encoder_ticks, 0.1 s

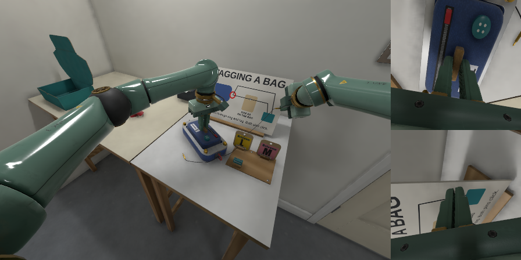R joints 120 7 -125 51 -95 40 108, 812 -87 145, 71 15 -69, -62 -34 -71, 1. L joints 101 24 -81 62 123 -118 -52, 650 189 79, -1 1 -100, -78 63 1, 11. Torso joints 204. Base. Head 23 39. Camera 207 34 447, 71 31 -63, 40 -92 0
3408,2133,625,2625,963,2509,3271,1,3195,2320,1128,2758,3446,709,1461,11,204,0,0,2048,2313,2496

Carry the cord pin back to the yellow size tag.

3407,2133,625,2624,964,2508,3271,0,3196,2283,1136,2684,3430,710,1422,10,204,0,0,2048,2312,2496
